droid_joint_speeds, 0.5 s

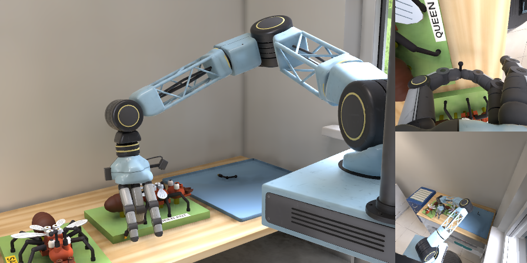R joints 33 75 72 110 -73 69 -87, 620 174 837, -14 3 -99, -91 39 14, 0, tips 0 -13 158, 30 95 176, 0 8 160, -30 95 176. Torso joints 524. Camera -353 921 1361, 69 -69 -23, -71 -70 -2

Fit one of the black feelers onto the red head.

[0.00, -0.01, 0.00, 0.02, -0.03, 0.00, 0.00, 1.00, 0.000, 0.000, 0.000, 0.000, 0.000, 0.000, 0.000, 0.000, 0.000, 0.000, 0.000, 0.000, 0.000]
